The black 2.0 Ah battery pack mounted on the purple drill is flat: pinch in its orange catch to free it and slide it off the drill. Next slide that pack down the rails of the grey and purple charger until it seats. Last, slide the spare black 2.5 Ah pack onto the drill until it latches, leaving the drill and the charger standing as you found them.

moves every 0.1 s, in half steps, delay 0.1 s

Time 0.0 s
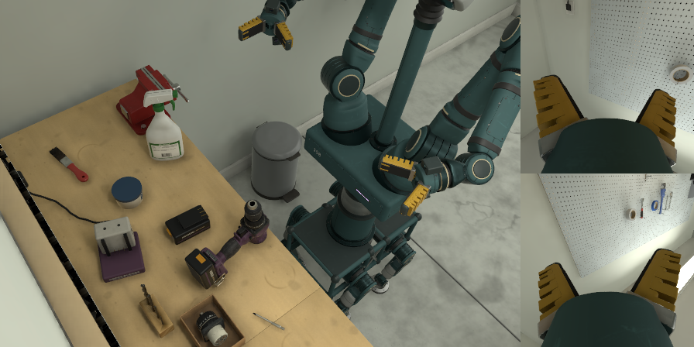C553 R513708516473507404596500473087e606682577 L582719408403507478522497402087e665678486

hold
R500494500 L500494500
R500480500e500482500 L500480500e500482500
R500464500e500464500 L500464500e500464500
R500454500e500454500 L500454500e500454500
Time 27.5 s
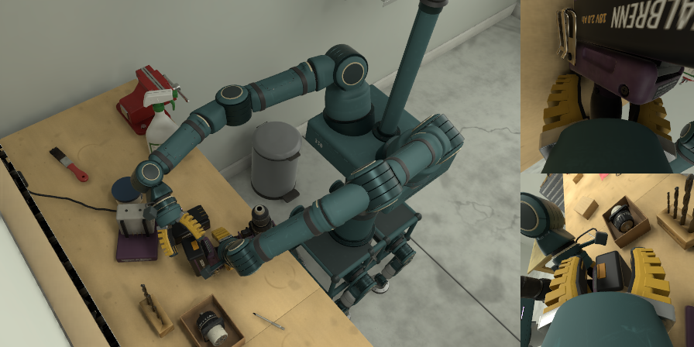C553 R466773401552543427416541465057e493754503 L490798411471579554460439568064e573717407

R496480493542528510500 L528444451
R500490494546534514500 L533442439
R506498495546536514500 L539450425
R507500499545540516500 L547460412
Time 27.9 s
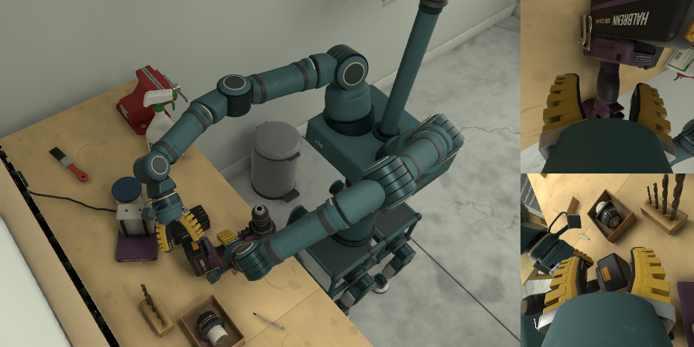C553 R465768399536565433409541492057e494743502 L495787402470579553460439568065e579711405

R507502499542542515500 L551470405
R510502499540544517530 L551476405
R511504498540546520500 L554480403
R513504499537546522500e537452463 L553484404
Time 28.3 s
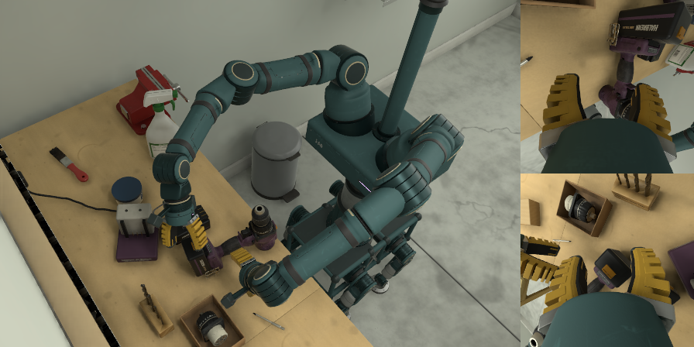C553 R467769399510586450409528530057e497729500 L505780383470579553460439568065e586711400

R511506500535548525500e540462457 L547488412
R513508502532548525500 L538492429
R513508502529548528500 L523498460
R513508502527548529500
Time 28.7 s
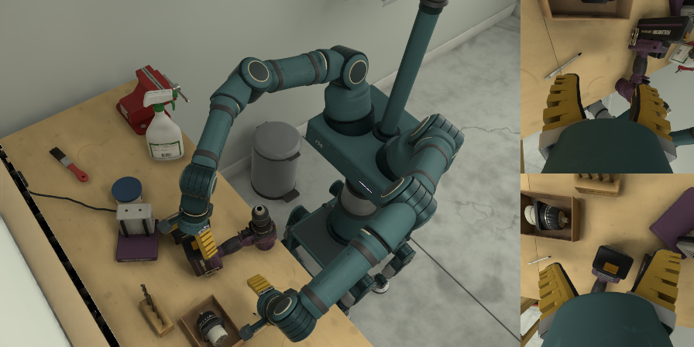C553 R469770399482595474422502563087e505721491 L515777365470579554460439568065e589718395

R513510502526544531500 L500500500
R513514505522542529500
R511514506515532525500
R510516507509522519500 L500500500
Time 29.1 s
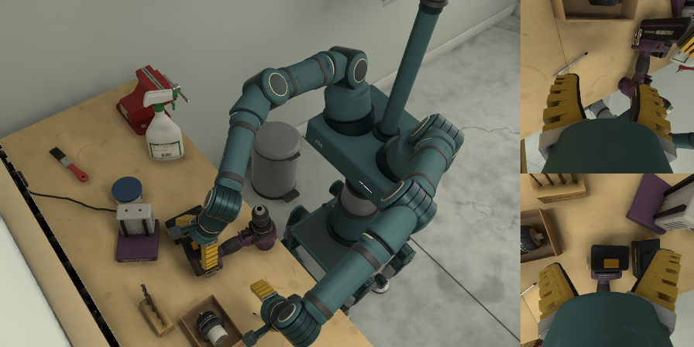C553 R472772399458591501448475582087e515719480 L516777363470579554460439568065e589719395

R505510506505510509500
R503506503503504503500
hold
hold
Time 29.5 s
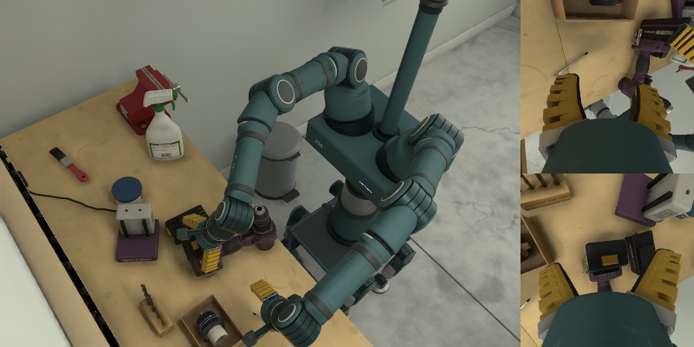C553 R473774401451587510459467585087e519720477 L516777363470579553460439568065e589719395

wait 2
R501498501
hold
R501498501
hold
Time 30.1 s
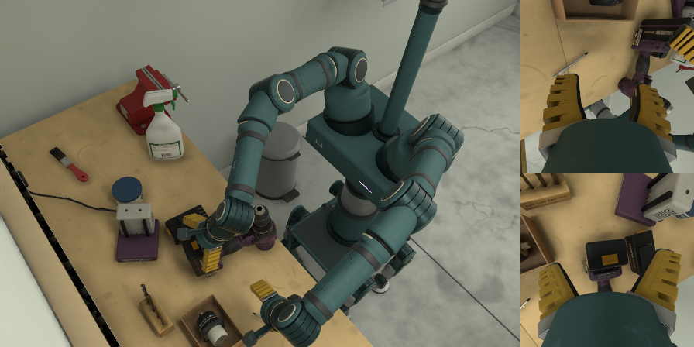C553 R473774401451587510459467585087e518720477 L516777363470579553460439568065e589719395

hold
R489520502
R480536505501502499500
R479540506
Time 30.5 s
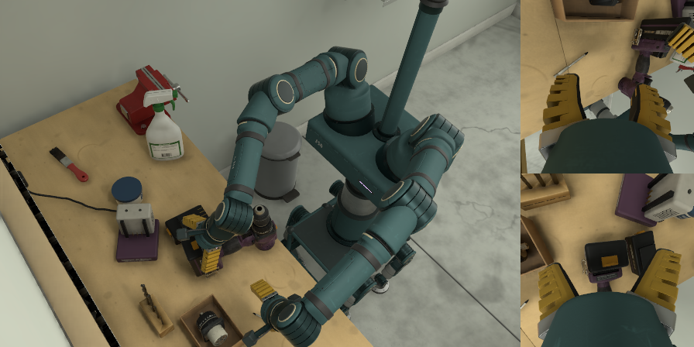C553 R472776401451587510459467585087e518720477 L516777363470579553460439568065e589719395

R484530504
R491514503
hold
hold
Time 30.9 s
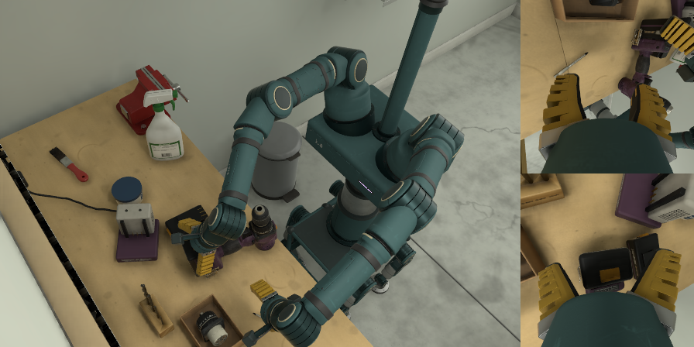C553 R469781402452587511460467585087e517724476 L516777363470579553460439568065e589719395

R499500499500500500460
R500500500500500500460
R501500499500500500460
R500500500
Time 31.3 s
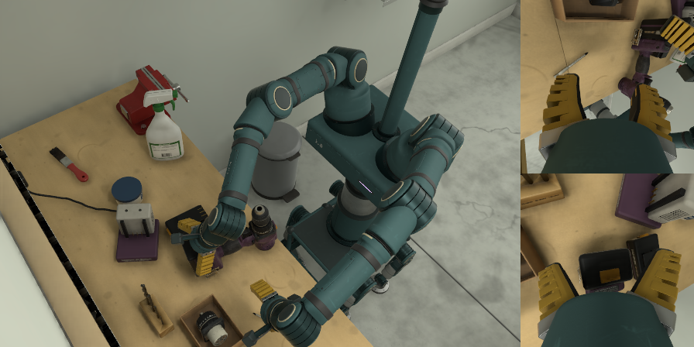C553 R469781402452587511460467585077e517725476 L516777363470579553460439568065e589719395

R500500500500500500460
R499502501500500500490
R500500500500500500490
R499494499500500500490
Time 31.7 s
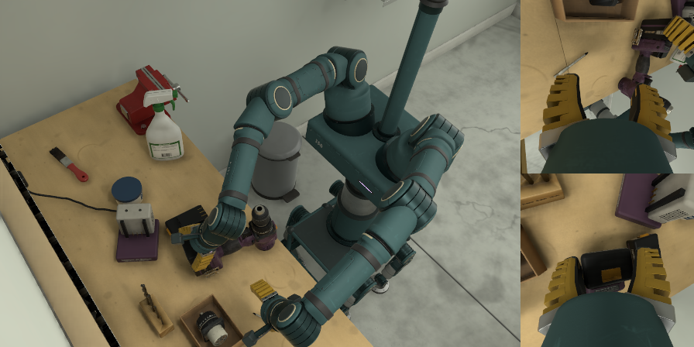C553 R469781402452587511460467585064e517724476 L516777363470579553460439568065e589719395

R499488499
hold
hold
hold
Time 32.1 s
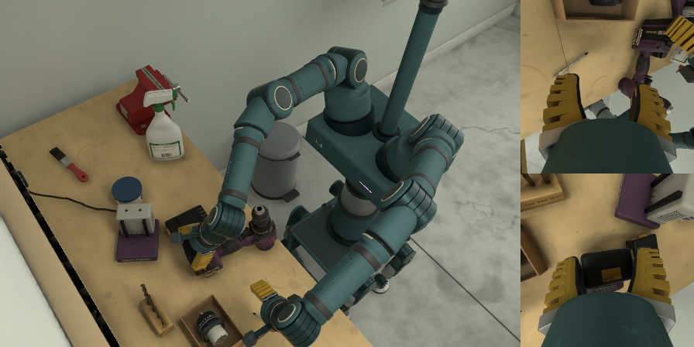C553 R469780402452587511460467585064e517724476 L516777363470579554460439568065e589719395

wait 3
R497474500e499496501
R493450498e503492500
R492430497
R492420494
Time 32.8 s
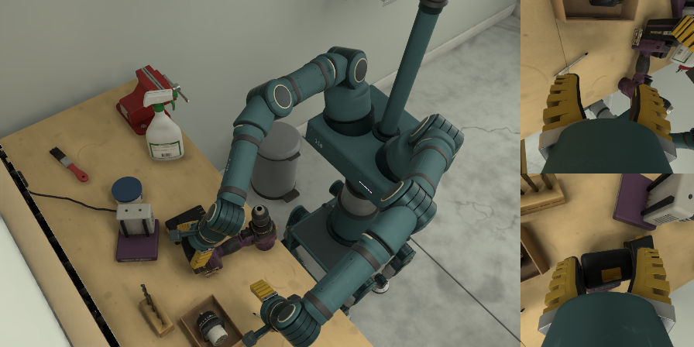C553 R468775401452587511460467585064e517723476 L516777363470579554460439568065e589719395

R492416494
R490416495499498501500
R482428498498486504500
R472446499497470506500
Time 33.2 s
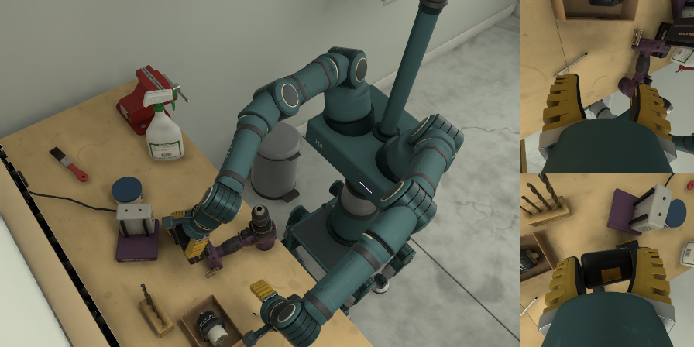C553 R466759400452587510459468585064e522721474 L516777363470579554460439568065e589719395

R460462502496458507500
R456474503494452505500
R453482506496448507500
R453486506496448507500e454486557
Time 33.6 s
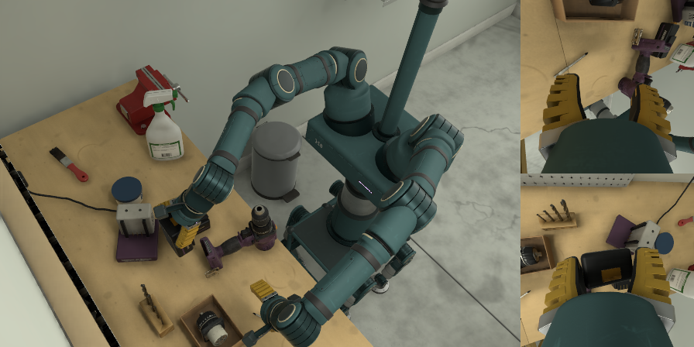C553 R458750400447584491436467570064e515713484 L516777363470579554460439568065e589719395

R453490506497450508500
R449494507497450508500
R450496508498450507500
R450496511500448508500
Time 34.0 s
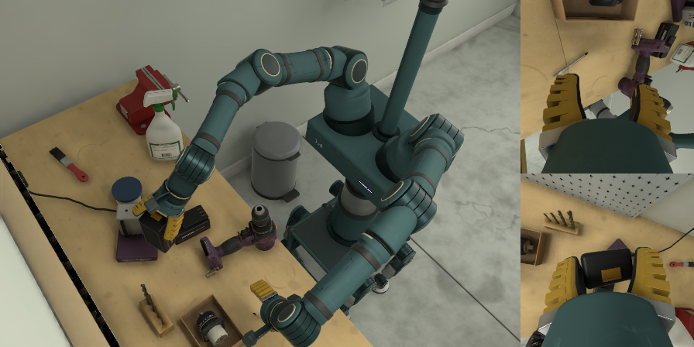C553 R449749401448581473419465547064e509713492 L516777363470579554460439568065e589719395

R453500514500448508500
R454502516503450509500
R458506520503452509500
R461508523503454509500
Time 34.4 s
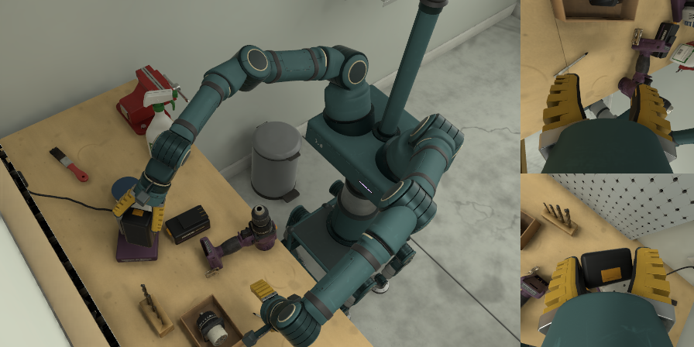C553 R439749404457578455410460516064e502717498 L516777363470579553460439568065e589719395

R471512530501466507500
R479510530503478506500
R492506521
R498500507501496501500
